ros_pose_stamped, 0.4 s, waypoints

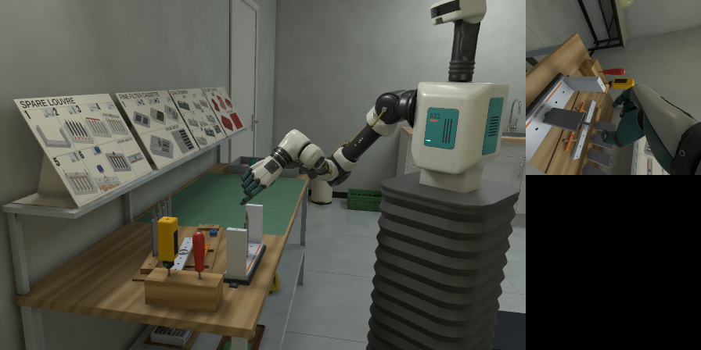R 436 -389 226, 33 -55 -77, 86 50 0, 32, tips 15 14 124, 15 80 125, 7 43 74, -10 40 66, -21 39 59. Base. Camera 1171 516 580, -64 -73 -23, -76 65 2
pose: {position: {x: 0.4364, y: -0.3888, z: 0.2263}, orientation: {x: 0.468, y: 0.815, z: -0.169, w: 0.297}}
gripper: {position: 0.0324}
thumb: {thumb_x: 0.0149, thumb_y: 0.0142, thumb_z: 0.1243}
index: {index_x: 0.0153, index_y: 0.0800, index_z: 0.1253}
middle: {middle_x: 0.0066, middle_y: 0.0431, middle_z: 0.0744}
ring: {ring_x: -0.0101, ring_y: 0.0402, ring_z: 0.0661}
little: {little_x: -0.0209, little_y: 0.0386, little_z: 0.0593}
base: {forward: 0.0000, left: 0.0000, turn_left: 0.000}

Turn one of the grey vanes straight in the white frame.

pose: {position: {x: 0.4369, y: -0.3885, z: 0.2263}, orientation: {x: 0.468, y: 0.815, z: -0.169, w: 0.297}}
gripper: {position: 0.0327}
thumb: {thumb_x: 0.0149, thumb_y: 0.0139, thumb_z: 0.1243}
index: {index_x: 0.0154, index_y: 0.0802, index_z: 0.1253}
middle: {middle_x: 0.0066, middle_y: 0.0431, middle_z: 0.0746}
ring: {ring_x: -0.0101, ring_y: 0.0403, ring_z: 0.0663}
little: {little_x: -0.0206, little_y: 0.0387, little_z: 0.0593}
base: {forward: -0.0390, left: -0.0427, turn_left: 0.067}
